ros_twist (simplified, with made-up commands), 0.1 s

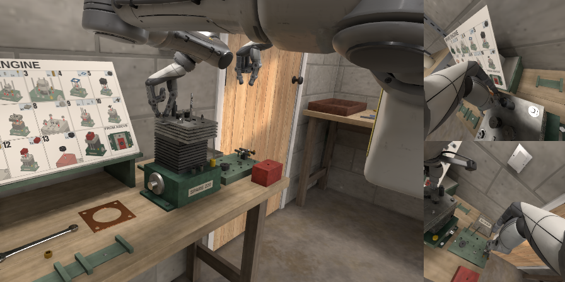R 592 -248 351, 0 1 -100, 100 -1 0, 11, tips 15 31 134, 16 70 135, 7 47 80, -11 44 71. L 699 15 255, 0 -1 -100, -67 -74 1, 2, tips 16 -37 134, 17 -62 136, 7 -47 69, -11 -45 61. Base. Camera 43 511 422, 64 -71 -29, -73 -68 6

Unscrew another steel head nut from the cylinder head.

right_twist: {linear: {x: 0.000, y: 0.000, z: 0.000}, angular: {x: 0.00, y: 0.00, z: 0.00}}
right_gripper: {position: 0.011}
right_thumb: {thumb_x: 0.000, thumb_y: 0.000, thumb_z: 0.000}
right_index: {index_x: 0.000, index_y: 0.000, index_z: 0.000}
right_middle: {middle_x: 0.000, middle_y: 0.000, middle_z: 0.000}
right_ring: {ring_x: 0.000, ring_y: 0.000, ring_z: 0.000}
left_twist: {linear: {x: 0.000, y: 0.000, z: 0.000}, angular: {x: -0.03, y: -0.01, z: -1.21}}
left_gripper: {position: 0.003}
left_thumb: {thumb_x: 0.000, thumb_y: 0.010, thumb_z: 0.000}
left_index: {index_x: 0.000, index_y: -0.010, index_z: 0.000}
left_middle: {middle_x: 0.000, middle_y: 0.000, middle_z: 0.000}
left_ring: {ring_x: 0.000, ring_y: 0.000, ring_z: 0.000}
cmd_vel: {linear: {x: 0.000, y: 0.000}, angular: {z: 0.00}}
